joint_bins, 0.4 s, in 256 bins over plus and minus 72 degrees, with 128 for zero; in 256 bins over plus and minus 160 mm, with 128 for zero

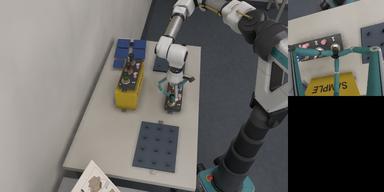R joints 50 85 -75 129 -109 73 -150, 283 -320 68, 0 0 -100, 96 29 0, 19, tips 0 -17 166, 11 7 165, -14 11 167. Torso joints 478. Base. Camera 743 461 1063, -25 -63 -74, -94 35 2

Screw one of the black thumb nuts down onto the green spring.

124 128 132 128 128 128 211 2 128 130 127 127 127 127 130 125 127 128 128 128 128
